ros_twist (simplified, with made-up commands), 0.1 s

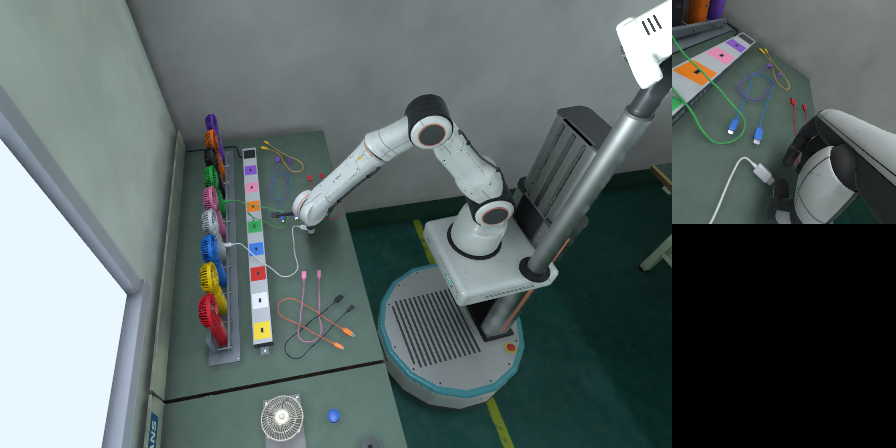R 542 -260 22, -3 -5 -100, -28 -96 5, 8, tips 24 45 155, 25 88 156, 9 61 105, -14 57 94, -31 56 84. Base. Camera 675 661 1137, -15 -62 -77, -97 24 -1

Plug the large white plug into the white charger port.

twist: {linear: {x: 0.030, y: 0.003, z: -0.010}, angular: {x: 0.00, y: 0.00, z: 0.00}}
gripper: {position: 0.006}
thumb: {thumb_x: -0.003, thumb_y: 0.035, thumb_z: -0.015}
index: {index_x: 0.006, index_y: -0.025, index_z: -0.009}
middle: {middle_x: -0.003, middle_y: -0.004, middle_z: -0.010}
ring: {ring_x: 0.000, ring_y: 0.000, ring_z: 0.000}
little: {little_x: 0.000, little_y: 0.000, little_z: 0.000}
cmd_vel: {linear: {x: 0.000, y: 0.000}, angular: {z: 0.00}}
